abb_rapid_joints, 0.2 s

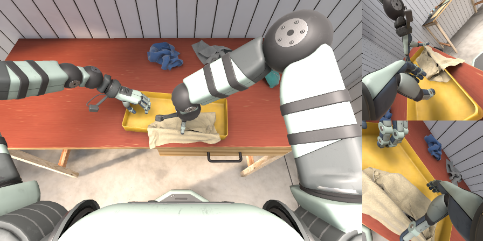R joints 113 -3 50 109 54 16 21, 437 -6 921, -17 2 -99, 98 -5 -17, 81, tips 12 -26 93, 17 105 94, 4 105 95, -10 106 92. L joints 109 41 35 93 5 -43 -110, 463 160 940, -9 -18 -98, 3 98 -18, 36, tips 13 -15 104, 17 -64 105, 4 -64 105, -11 -64 102. Torso joints 801. Base. Head 0 62. Camera 120 2 1515, 47 0 -88, 0 -100 0
T_ROB_R: MoveAbsJ [113.2,-2.7,50.2,109.4,53.9,16.0,21.1], vmax, fine, tool0;
T_ROB_R: g_MoveTo 80.6;
T_ROB_R: Set_thumb [12.5,-26.4,93.3];
T_ROB_R: Set_index [17.4,104.9,94.0];
T_ROB_R: Set_middle [3.5,105.3,94.9];
T_ROB_R: Set_ring [-10.3,106.1,91.9];
T_ROB_L: MoveAbsJ [109.4,41.5,34.8,92.6,5.0,-43.0,-110.4], vmax, fine, tool0;
T_ROB_L: g_MoveTo 36.3;
T_ROB_L: Set_thumb [12.6,-14.9,104.3];
T_ROB_L: Set_index [17.5,-63.7,105.3];
T_ROB_L: Set_middle [3.9,-63.8,105.4];
T_ROB_L: Set_ring [-10.8,-63.6,102.5];
Set_torso [801.3];
Set_base [0.0,0.0,0.0];
Set_head [0.1,62.0];

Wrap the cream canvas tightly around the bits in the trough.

T_ROB_R: MoveAbsJ [112.3,-3.2,49.6,109.0,53.7,17.2,21.2], vmax, fine, tool0;
T_ROB_R: Set_thumb [12.6,-26.7,93.1];
T_ROB_R: Set_index [17.4,105.1,93.9];
T_ROB_R: Set_middle [3.5,105.5,94.9];
T_ROB_R: Set_ring [-10.2,106.1,91.7];
T_ROB_L: g_MoveTo 36.4;
T_ROB_L: Set_thumb [13.1,-14.6,104.5];
T_ROB_L: Set_index [17.4,-63.1,105.3];
T_ROB_L: Set_middle [3.9,-63.7,105.4];
T_ROB_L: Set_ring [-10.7,-63.7,102.4];
Set_base [-0.1,0.0,0.0];
Set_head [0.2,61.9];
